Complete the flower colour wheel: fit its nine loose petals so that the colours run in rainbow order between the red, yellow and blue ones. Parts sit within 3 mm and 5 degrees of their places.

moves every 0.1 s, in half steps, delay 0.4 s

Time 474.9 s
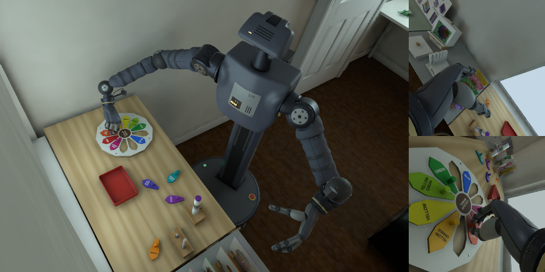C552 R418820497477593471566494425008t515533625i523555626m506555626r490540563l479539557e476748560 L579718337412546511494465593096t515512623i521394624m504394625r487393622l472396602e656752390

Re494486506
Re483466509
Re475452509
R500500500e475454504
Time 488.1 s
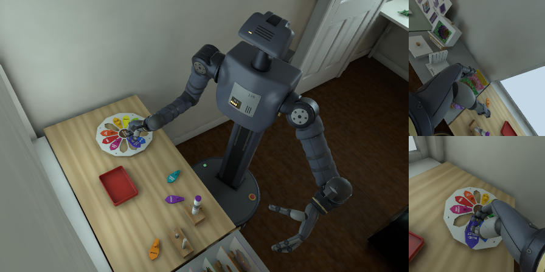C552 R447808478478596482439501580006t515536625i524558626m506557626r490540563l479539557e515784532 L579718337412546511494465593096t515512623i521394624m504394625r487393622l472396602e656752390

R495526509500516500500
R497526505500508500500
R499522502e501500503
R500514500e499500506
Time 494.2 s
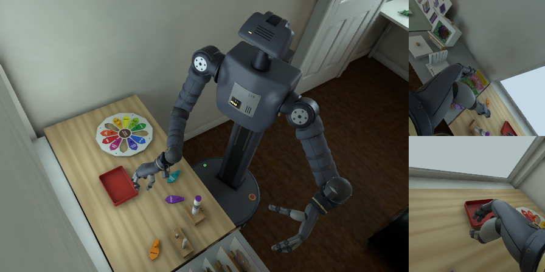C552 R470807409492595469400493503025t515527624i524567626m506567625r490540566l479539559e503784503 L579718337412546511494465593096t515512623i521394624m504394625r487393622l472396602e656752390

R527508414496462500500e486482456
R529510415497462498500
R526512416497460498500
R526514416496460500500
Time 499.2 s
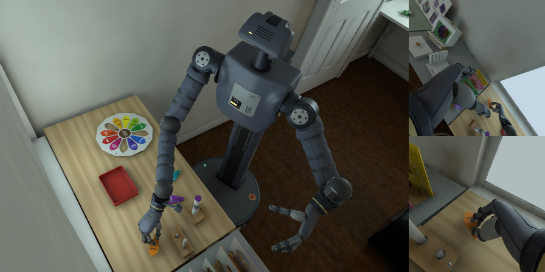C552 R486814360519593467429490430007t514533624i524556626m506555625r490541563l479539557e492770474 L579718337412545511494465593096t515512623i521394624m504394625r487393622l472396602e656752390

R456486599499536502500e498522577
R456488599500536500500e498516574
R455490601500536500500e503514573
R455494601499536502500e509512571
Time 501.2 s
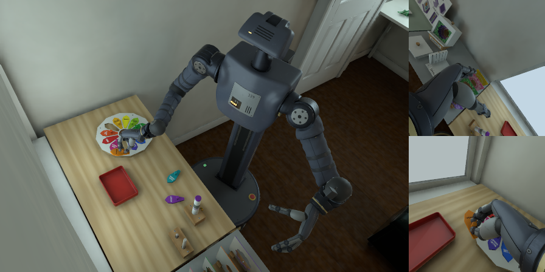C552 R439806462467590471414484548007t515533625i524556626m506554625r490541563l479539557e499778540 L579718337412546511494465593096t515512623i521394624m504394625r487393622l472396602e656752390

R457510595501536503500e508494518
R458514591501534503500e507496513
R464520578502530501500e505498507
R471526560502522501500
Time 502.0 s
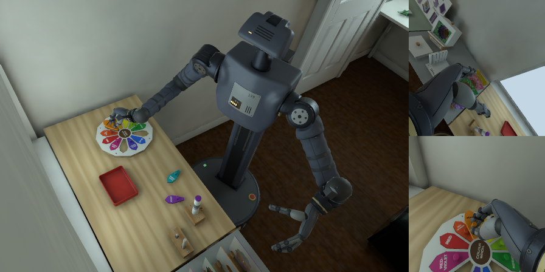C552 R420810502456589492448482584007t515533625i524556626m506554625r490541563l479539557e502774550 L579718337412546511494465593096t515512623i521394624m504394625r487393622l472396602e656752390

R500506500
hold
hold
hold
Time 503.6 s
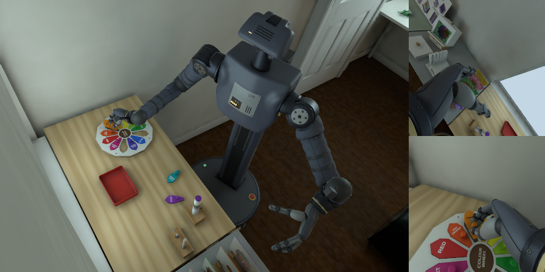C552 R418816506455589494453482586007t515533625i524556626m506554625r490541563l479539557e504775549 L579718337412546511494465593096t515512623i521394624m504394625r487393622l472396602e656752390

R504508500499500497500
R503508499497500494500
R500506500495500488500e490496501
R497504501495500488500
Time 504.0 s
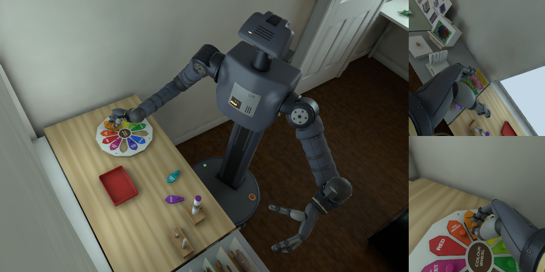C552 R419818506463592491449488585007t515533625i524556626m506554625r490541563l479539557e503774550 L579718337412546511494465593096t515512623i521394624m504394625r487393622l472396602e656752390

R496504503495500488500
hold
R500500500
hold
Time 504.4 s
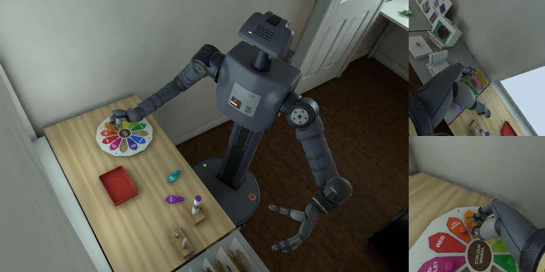C552 R420820506468594489448492585007t515533625i524556626m506554625r490541563l479539557e502774550 L579718337412546511494465593096t515512623i521394624m504394625r487393622l472396602e656752390

hold
Re495496504
Re473478519
Re451458535
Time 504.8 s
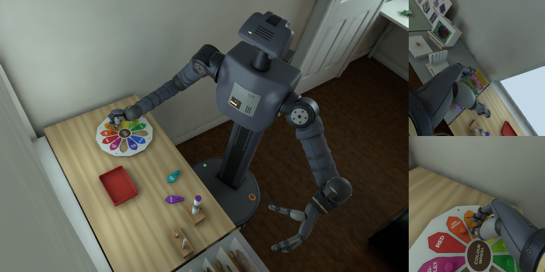C552 R419820506473595487448497585007t515533625i524556626m506554625r490541563l479539557e501774550 L579718337412546511494465593096t515512623i521394624m504394625r487393622l472396602e656752390

Re440444538
Re437440531
R500500500e436438524
Re437436518
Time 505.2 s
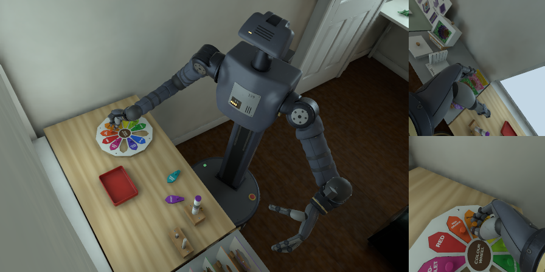C552 R419820506472595487448497585007t515534625i524556626m506555625r490541563l479539557e499772551 L579718337412546511494465593096t515512623i521394624m504394625r487393622l472396602e656752390

Re439434512
Re441436504
R500500500499500497500e444438498
Re448440491
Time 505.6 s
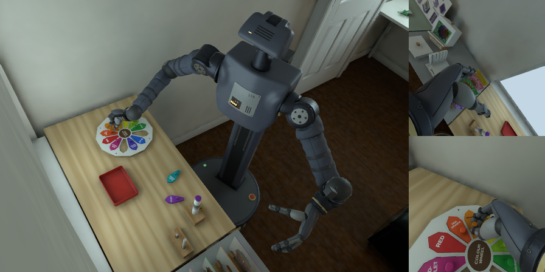C552 R419821506472595487448497585007t515534625i524556626m506555625r490541563l479539557e486760558 L579718337412546511494465593096t515512623i521394624m504394625r487393622l472396602e656752390

Re452444487
Re459450484
Re469464485
hold
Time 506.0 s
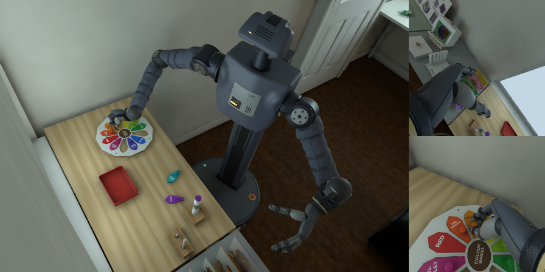C552 R419821506472595487448497585007t515534625i524556626m506554625r490541563l479539557e473746559 L579718337412546511494465593096t515512623i521394624m504394625r487393622l472396602e656752390

hold
hold
Rt501502499i499498500
Rt500501500i500499500m500499500
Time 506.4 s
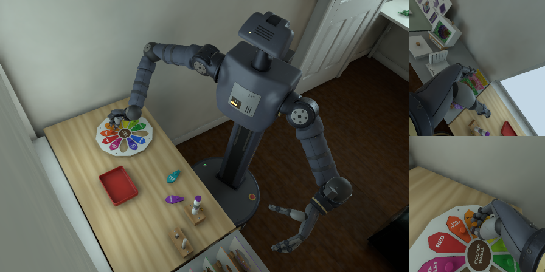C552 R419821506473595487448497586007t515534625i524556626m506554625r490541563l479539557e465736557 L579718337412546511494465593096t515512623i521394624m504394625r487393622l472396602e656752390

Rt500499500i500501500m500501500
Rt500497500i500502499m500503500
Rt500496500i500504500m500504500
Rt500495500i500507500m500508500
Ri500508500m500511500r500500502l500500502
Ri499505499m500508500
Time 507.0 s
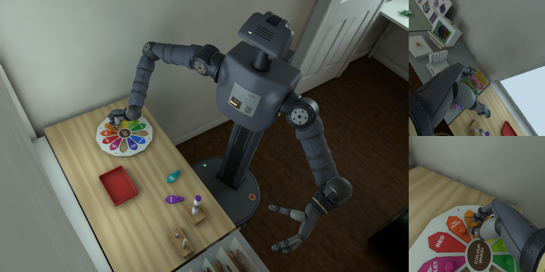C552 R419820506473595486448498585008t515533625i525557626m506555625r490541563l479539557e464735556 L579718337412546511494465593096t515512623i521394624m504394625r487393622l472396602e656752390

Rm500503500
Rr500500502l500500501
R500498500
R500494500r500499501
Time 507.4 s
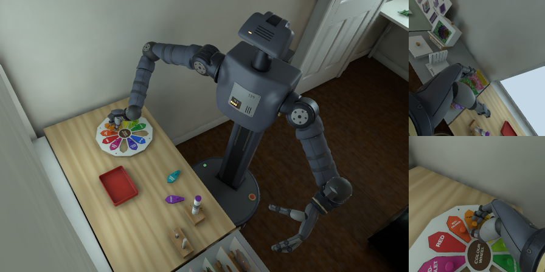C552 R419821506473595486448498585023t515528625i524565626m506566625r490541564l478539558e464735556 L579718337412546511494465593096t515512623i521394624m504394625r487393622l472396602e656752390

R500486500l501500501
R500474500t500501499
R503466499500498500500
R510464490501494498500
R519464478504488497500
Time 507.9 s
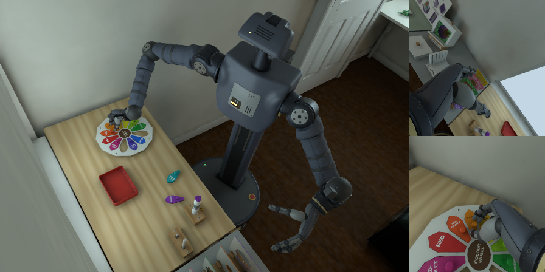C552 R419820506473595486448498585023t515528625i524566625m506566625r490541566l478539559e464735557 L579718337412546511494465593096t515512623i521394624m504394625r487393622l472396602e656752390

R531468465505480496500
R542476453506474494500t500499500
R552484444508468493500
R555488439508464493500m500501500
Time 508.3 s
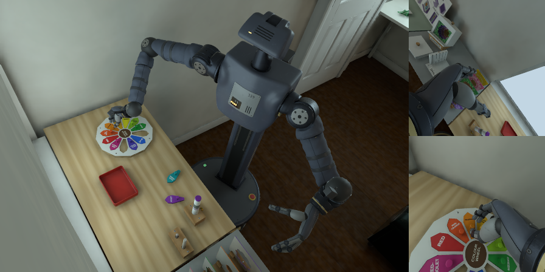C552 R420814505474595486446498584022t515529624i524566625m506566625r490540566l479539560e463729557 L579718337412546511494465593096t515512623i521394624m504394625r487393622l472396602e656752390

R556490437509464491500
R558492436511464492500i500501500e502538476
R558494436510464494500
R556496435509464496500
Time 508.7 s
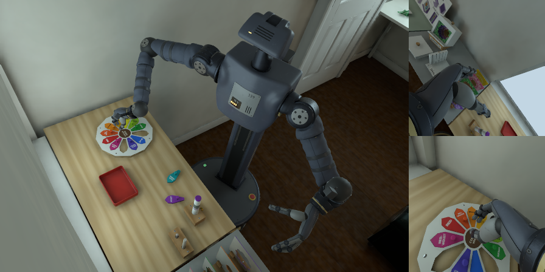C552 R429808495480597486432496573023t515528624i524566625m506566625r490540566l479539560e462731556 L579718337412546511494465593096t515512623i521394624m504394625r487393622l472396602e656752390

R556498435509464496500
R558498436511464497500t500499500m500501500
R558500436511464497500
R559502434511464497500
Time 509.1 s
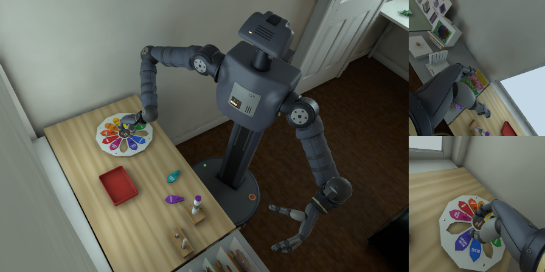C552 R443806480489599490413495549024t515528624i524567625m506566625r490540566l479539560e463742549 L579718337412546511494465593096t515512623i521394624m504394625r487393622l472396602e656752390

R558502436513464498500
R558502436512464500500e504536438
R558504436512464500500
R558504436511464501500
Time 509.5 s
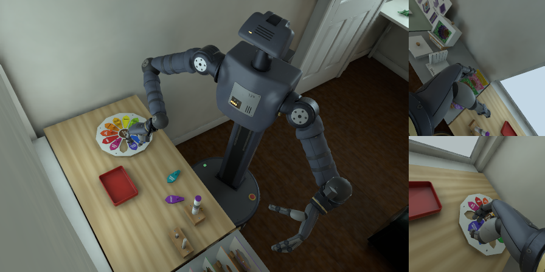C552 R454806468493600495404495527025t515527624i524567625m506567625r490540566l479539560e465750542 L579718337412546511494465593096t515512623i521394624m504394625r487393622l472396602e656752390

R559504434511464501500
R559504434511464501500
R560506437511464504500e513520432
R560508437510464506500e513514432
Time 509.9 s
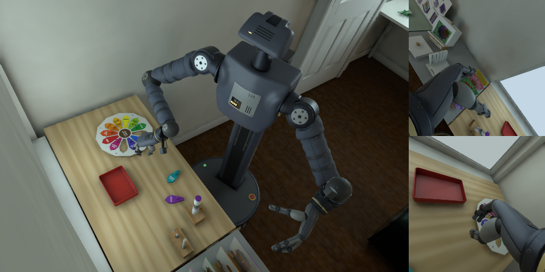C552 R467807455494600503400494500025t514527624i524567625m506567625r490540566l479539560e466759529 L579718337412546511494465593096t515512623i521394624m504394625r487393622l472396602e656752390

R560508437509464505500
R561510435509464505500
R560512437510464506500
R560514437510464508500
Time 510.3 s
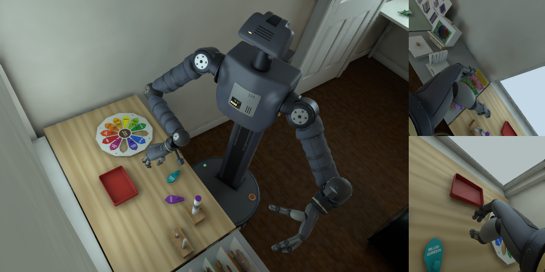C552 R479808441490599510404493472025t514527624i524567625m506567625r490540566l479539560e470765515 L579718337412546511494465593096t515512623i521394624m504394625r487393622l472396602e656752390

R560516437508464507500e522504436
R559516439508464507500e522500439
R553516445506468506500e525500447
R545514456503474506500e522500460
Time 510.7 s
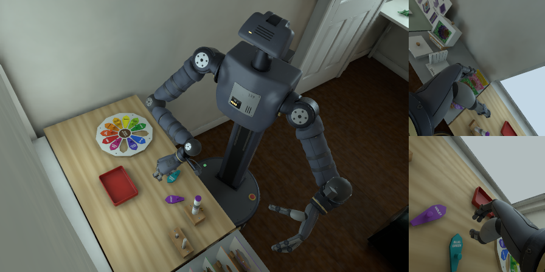C552 R493810426481597514417492444025t514527624i524567625m506567625r490540566l479539560e476768497 L579718337412546511494465593096t515512623i521394624m504394625r487393622l472396602e656752390

R530510471502482505500
R517506482501488503500
R507502492
hold
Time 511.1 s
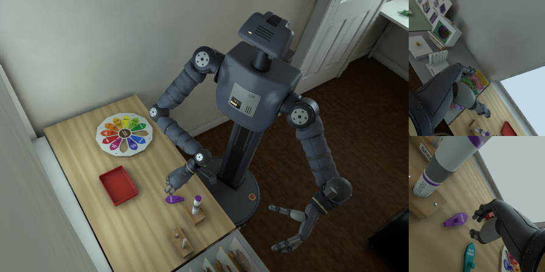C552 R504813414474595514432492427025t514527624i524567625m506567625r490540566l479539560e480768487 L579718337412546511494465593096t515512623i521394624m504394625r487393622l472396602e656752390

hold
hold
hold
R501500503
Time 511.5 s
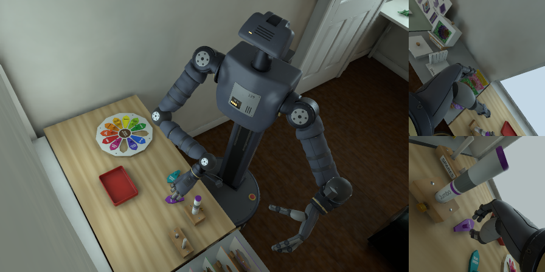C552 R508815409470594512440491421025t514527624i524567625m506567625r490540566l479539560e482768483 L579718337412546511494465593096t515512623i521394624m504394625r487393622l472396602e656752390

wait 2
R499508502
R497516501
R497522501503502499500
R497526501
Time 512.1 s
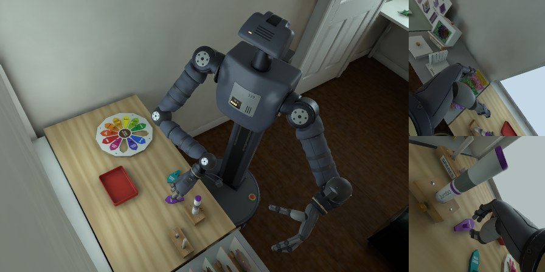C552 R508815410470595512440491421025t514527624i524567625m506567625r490540566l479539560e482768483 L579718337412546511494465593096t515512623i521394624m504394625r487393622l472396602e656752390

R500526500
R500522500
R500514500
R500510500
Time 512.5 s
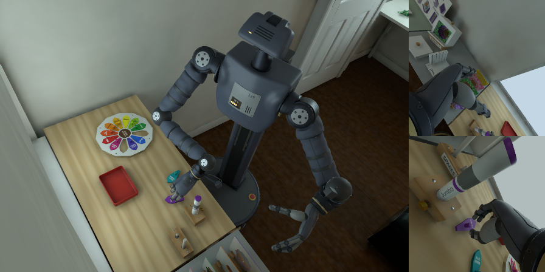C552 R508818410470595513439492421025t514527624i524567625m506567625r490540566l479539560e483769483 L579718337412546511494465593096t515512623i521394624m504394625r487393622l472396602e656752390

R500506500
hold
hold
Rt501504500i500496500m500496500
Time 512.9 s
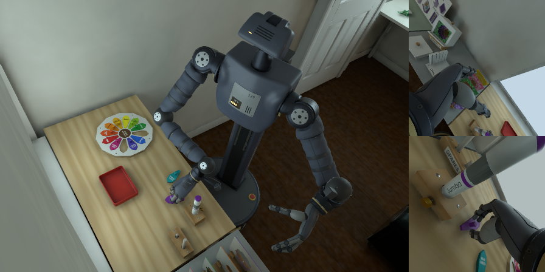C552 R508822410470595514439492421025t514527624i524567625m506567625r490540566l479539560e484770484 L579718337412546511494465593096t515512623i521394624m504394625r487393622l472396602e656752390

hold
Rm500496500
Rt500503500i500496500m500496500
Ri500496500m500496500
Rt500503500m500496500
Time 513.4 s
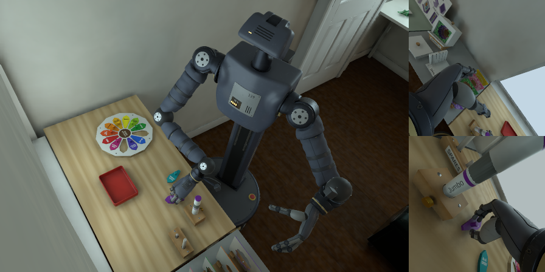C552 R508823410470595514439492421022t515528624i524565625m506566625r490540566l479539560e484770484 L579718337412546511494465593096t515512623i521394624m504394625r487393622l472396602e656752390

Ri500496500m500496500
Rt500503500i500496500m500496500
Rt500503500i500496500m500495500
Rt500498500i500495500m500495500
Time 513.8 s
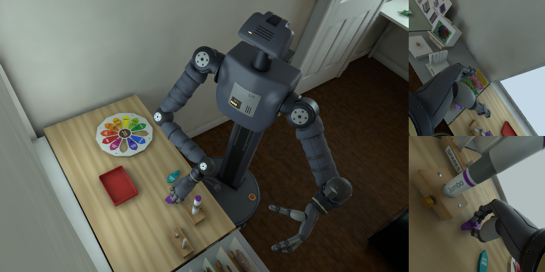C552 R508823410470595514439492421014t515532624i524561625m506561625r490540566l479539560e484770484 L579718337412546511494465593096t515512623i521394624m504394625r487393622l472396602e656752390

Ri500494500m501500500
Rt500502500i500499500m500499500
Rt500506499m500499499r500500499l500500499
Ri499500499r500501498l500500498
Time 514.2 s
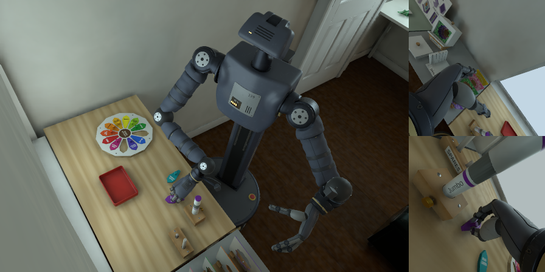C552 R508823410470595514439492421009t515533624i524558626m506557625r490540566l479539560e484770484 L579718337412546511494465593096t515512623i521394624m504394625r487393622l472396602e656752390

Rm500498499
Rr500501498l500500498
hold
hold
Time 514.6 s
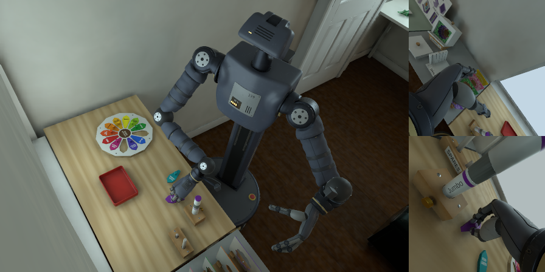C552 R508823410470595513439492421008t515532625i524555626m506555626r490540566l479539559e484770484 L579718337412546511494465593096t515512623i521394624m504394625r487393622l472396602e656752390

R499496502
R499488502
R497476501
R498466503500498500500e483488497
R493460517500492500500
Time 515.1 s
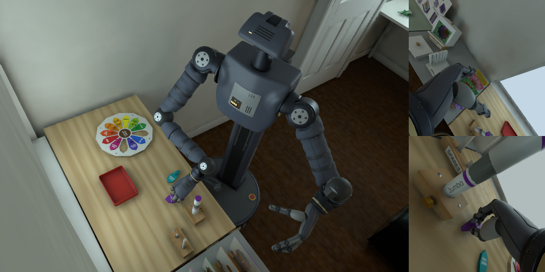C552 R508823410470595514439492421008t515533624i524556626m507555625r490541563l479539557e484770484 L579718337412546511494465593096t515512623i521394624m504394625r487393622l472396602e656752390

R487456532499484502500
R476456551499476502500
R469458568499470502500
R464464578499466502500e424450588
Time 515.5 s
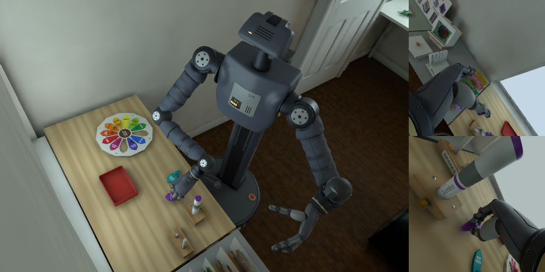C552 R507817411470595513440492420007t515533624i524556626m507556625r490541563l479539557e483769484 L579718337412545511494465593096t515512623i521394624m504394625r487393622l472396602e656752390

R460470581499464502500e425438598
R458474580499464502500e433428609
R456478579499462502500e445418616
R453484577499462502500e455406619
